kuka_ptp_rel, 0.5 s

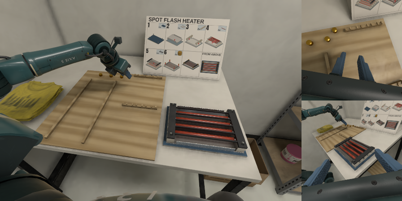R joints 17 33 17 109 -78 93 -47, 435 -244 196, 29 91 -31, 95 -30 0, 110. L joints 71 66 -74 90 -109 58 18, 583 391 91, 54 -5 -84, -15 -99 -3, 30. Torso joints 339. Base. Camera 104 36 472, 66 31 -68, 43 -90 0

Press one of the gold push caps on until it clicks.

R: PTP_REL {A1 0.07, A2 0.03, A3 -0.01, A4 0.02, A5 0.02, A6 0.01, A7 0.08}
L: PTP_REL {A1 1.90, A2 -0.34, A3 -1.41, A4 -16.74, A5 -0.25, A6 -3.54, A7 4.36}
